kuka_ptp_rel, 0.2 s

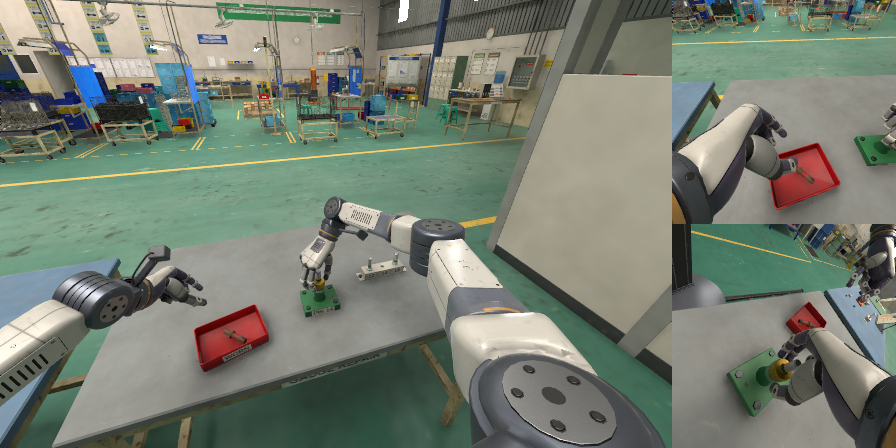R joints 73 51 -81 48 122 -86 -103, 580 -413 90, 1 0 -100, -8 100 0, 42, tips 15 18 124, 24 75 126, 6 76 126, -10 41 66, -21 40 59. L joints 77 14 -82 75 62 -43 68, 655 -117 188, -9 -56 -82, -98 18 -1, 22, tips 15 -21 124, 15 -73 126, 6 -43 74, -10 -40 66, -22 -39 60. Torso joints 759. Base. Camera 117 -61 644, 63 -58 -52, -67 -74 0

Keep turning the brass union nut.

R: PTP_REL {A1 2.74, A2 -10.72, A3 -2.41, A4 -15.39, A5 -7.74, A6 -14.61, A7 -25.14}
L: PTP_REL {A1 0.01, A2 0.01, A3 -0.01, A4 0.07, A5 -0.06, A6 -0.03, A7 0.08}
